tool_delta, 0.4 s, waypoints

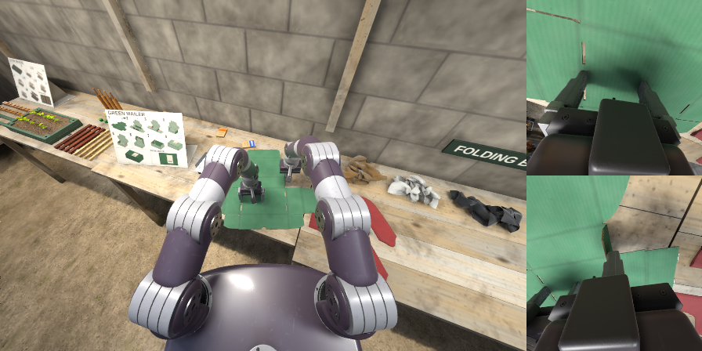R 125 758 594, 0 99 15, 100 0 0, 0. L -57 817 498, 0 100 0, 100 0 1, 94. Base. Head 0 51. Camera 1652, 0 78 62, 100 0 0

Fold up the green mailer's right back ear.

R495456538500500500500 L500500508500499501500 B500499500 E499500
